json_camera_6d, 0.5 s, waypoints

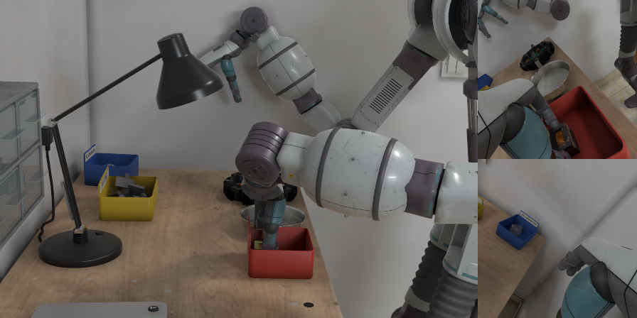R -75 -185 2020, -3 96 27, -100 -2 -2, 119, tips 21 -14 152, 30 130 154, 6 130 155. L 56 172 1355, -3 96 27, 1 27 -96, 22, tips 21 -28 153, 23 -85 155, 9 -55 79. Base. Camera 567, 3 -96 -27
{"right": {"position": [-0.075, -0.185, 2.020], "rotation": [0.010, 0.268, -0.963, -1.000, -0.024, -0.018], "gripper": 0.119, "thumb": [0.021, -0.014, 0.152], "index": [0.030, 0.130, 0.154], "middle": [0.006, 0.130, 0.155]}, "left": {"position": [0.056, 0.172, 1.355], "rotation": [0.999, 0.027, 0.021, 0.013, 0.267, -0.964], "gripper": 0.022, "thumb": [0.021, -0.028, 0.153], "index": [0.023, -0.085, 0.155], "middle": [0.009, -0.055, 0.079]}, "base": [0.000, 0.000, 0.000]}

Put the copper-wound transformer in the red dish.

{"right": {"position": [-0.075, -0.185, 2.020], "rotation": [0.011, 0.268, -0.963, -1.000, -0.024, -0.018], "gripper": 0.119, "thumb": [0.021, -0.014, 0.152], "index": [0.030, 0.130, 0.154], "middle": [0.006, 0.130, 0.155]}, "left": {"position": [0.056, 0.173, 1.355], "rotation": [0.999, 0.024, 0.025, 0.017, 0.278, -0.961], "gripper": 0.029, "thumb": [0.021, -0.023, 0.153], "index": [0.022, -0.090, 0.155], "middle": [0.009, -0.056, 0.079]}, "base": [0.000, 0.000, -0.001]}
